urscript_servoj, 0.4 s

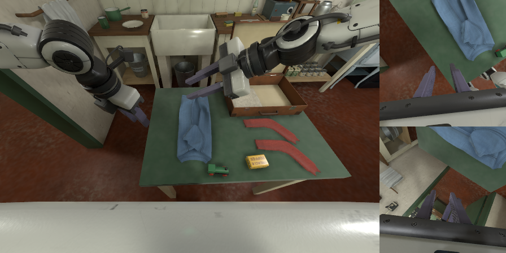R joints 135 35 -140 116 -9 13 -98, 471 -4 301, 26 75 -61, -88 -8 -47, 39. L joints 117 50 -113 124 94 -71 47, 413 174 212, 19 -9 -98, -42 -91 0, 41. Torso joints 404. Base. Head 0 55. Camera 142 0 562, 57 0 -82, 0 -100 0
servoj([2.3598, 0.6090, -2.4450, 2.0242, -0.1590, 0.2320, -1.7020]) # right
rq_move(178) # right
servoj([2.0377, 0.8718, -1.9728, 2.1687, 1.6454, -1.2336, 0.8170]) # left
rq_move(174) # left
set_torso([0.404])
set_base([0.000, 0.000, 0.0000])
set_head([0.0000, 0.9601])

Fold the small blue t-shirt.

servoj([2.2890, 0.6150, -2.3995, 1.9505, 0.3067, -0.0343, -1.3454]) # right
set_base([0.000, 0.000, 0.0002])
